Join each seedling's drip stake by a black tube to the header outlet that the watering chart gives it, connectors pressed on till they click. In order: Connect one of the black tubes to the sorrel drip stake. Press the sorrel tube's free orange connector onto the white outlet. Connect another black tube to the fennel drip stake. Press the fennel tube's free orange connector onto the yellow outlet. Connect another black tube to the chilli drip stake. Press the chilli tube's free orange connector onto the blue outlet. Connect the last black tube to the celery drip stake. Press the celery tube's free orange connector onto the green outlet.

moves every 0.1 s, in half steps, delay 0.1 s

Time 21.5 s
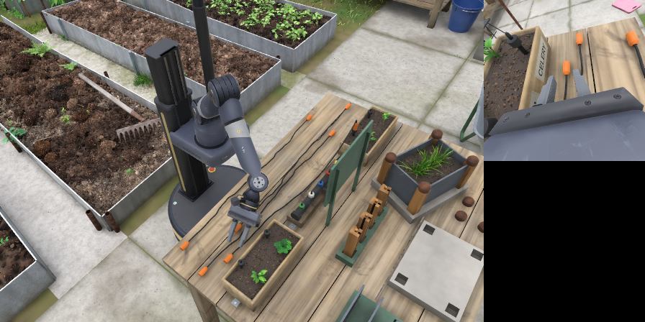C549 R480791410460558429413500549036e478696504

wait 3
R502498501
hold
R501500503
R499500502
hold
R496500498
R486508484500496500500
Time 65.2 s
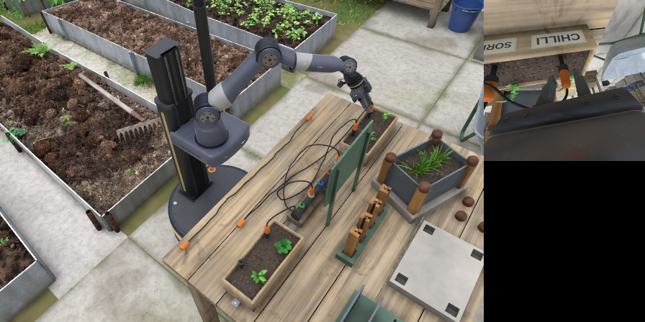C549 R629773558551582475544500590036e519701566

R432428510487496502500
R411420501480492508500
R397418485470486514500
R389422467462484521500
R384430451462484525500
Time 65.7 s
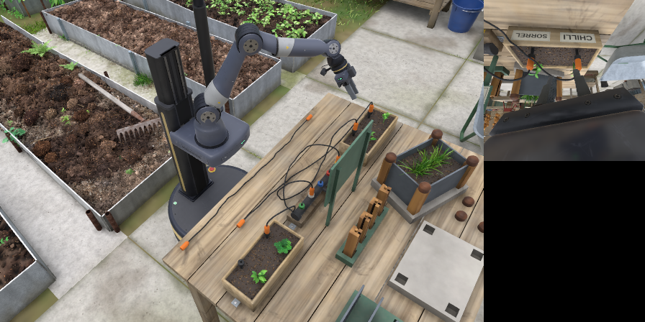C549 R608753557548580464536520591036e501686567

R384442437463486528500
R386456425465488529500
R388466417467488533500
R390474409470488536500
R392484401473488538500
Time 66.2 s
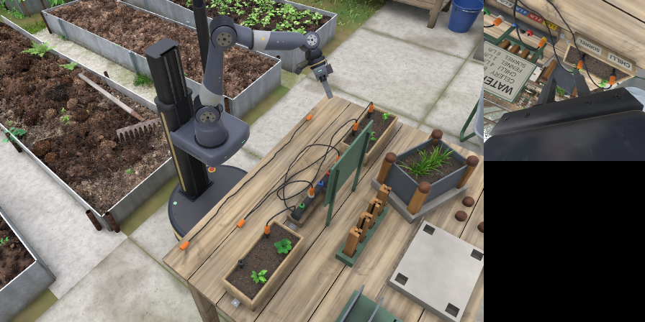C549 R577740539534576444514555582036e478675563

R395492398475490539500
R396500396479490541500
R400506394480490542500
R403514393485492542500
R403522391489494544500
